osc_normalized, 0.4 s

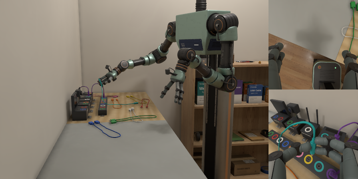R 565 -435 941, 84 24 -49, 24 -97 -7, 4, tips 0 -11 129, 12 10 129, -12 10 130. L 415 234 950, 41 0 -91, 0 -100 0, 126, tips 0 75 145, 12 -74 147, -12 -74 147. Base. Camera 1133 1369 1228, -41 -90 -17, -91 42 -1

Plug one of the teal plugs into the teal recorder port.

[0.304, -0.088, -0.055, -0.093, -0.479, -0.404, 1.00, 0.000, 0.000, 0.000, 0.000, 0.000, 0.000, 0.000, 0.000, 0.000, 0.000, 0.000, 0.000, 0.000, 0.000, 0.000, -1.00, 0.000, 0.000, 0.000, 0.000, 0.000, 0.000, 0.000, 0.000, 0.000, 0.000, 0.000, 0.000]
